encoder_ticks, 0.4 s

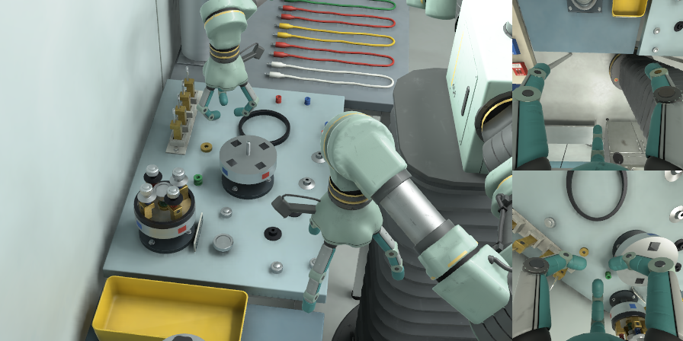R joints 84 32 -87 90 -130 110 98, 539 -167 117, -1 0 -100, -25 97 0, 36, tips 0 -26 133, 22 13 133, -22 13 133. L joints 127 78 -95 118 -129 149 -80, 329 412 329, 0 0 -100, 45 -89 0, 142, tips 0 82 147, 71 -41 147, -71 -41 147. Torso joints 382. Base. Camera 429 1178 1266, 2 -71 -70, -100 -5 2
3007,2416,1062,3074,568,3301,3161,36,0,-26,133,22,13,133,-22,13,133,3490,2935,967,3395,585,3743,1140,142,0,82,147,71,-41,147,-71,-41,147,382,0,0,2048

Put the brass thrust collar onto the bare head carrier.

2925,2366,1044,2900,559,3182,3039,36,0,-26,133,22,13,133,-22,13,133,3491,2935,967,3396,585,3744,1141,142,0,82,147,71,-41,147,-71,-41,147,382,0,0,2048
